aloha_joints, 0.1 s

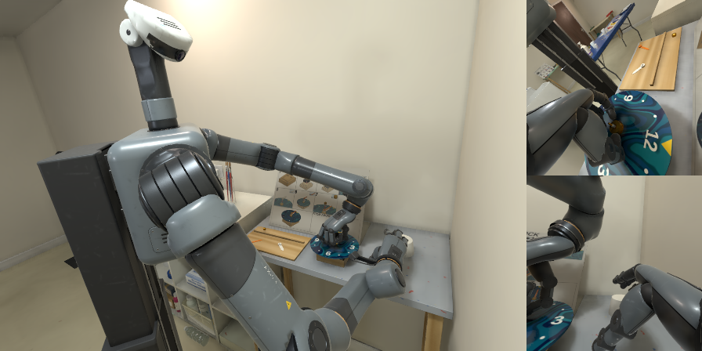R joints 20 24 -46 73 0 13 64, 626 0 77, 29 75 -59, 79 16 59, 96, tips 17 -13 122, 29 104 124, 6 107 125, -18 107 121. L joints 64 29 -75 66 102 -99 -132, 519 108 59, 1 0 -100, 100 -1 1, 14, tips 17 -25 107, 26 -67 109, 6 -43 74, -13 -40 66. Torso joints 778. Base. Camera 105 -595 592, 24 92 -30, 95 -28 -11
[1.125, 0.498, -1.307, 1.148, 1.775, -1.735, -2.309, 0.15, 0.017, -0.025, 0.107, 0.026, -0.067, 0.109, 0.006, -0.043, 0.074, -0.013, -0.040, 0.066, 0.347, 0.418, -0.796, 1.265, 0.004, 0.230, 1.123, 1.00, 0.017, -0.013, 0.122, 0.029, 0.104, 0.124, 0.006, 0.107, 0.125, -0.018, 0.107, 0.121, 0.778, 0.000, 0.000, 0.000]

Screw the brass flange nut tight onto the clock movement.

[1.062, 0.619, -1.230, 1.226, 1.884, -1.549, -1.956, 0.15, 0.017, -0.025, 0.107, 0.026, -0.067, 0.109, 0.006, -0.044, 0.074, -0.013, -0.040, 0.066, 0.345, 0.419, -0.795, 1.268, 0.003, 0.230, 1.122, 1.00, 0.017, -0.013, 0.122, 0.029, 0.106, 0.124, 0.006, 0.107, 0.125, -0.018, 0.107, 0.121, 0.778, 0.000, 0.000, 0.000]
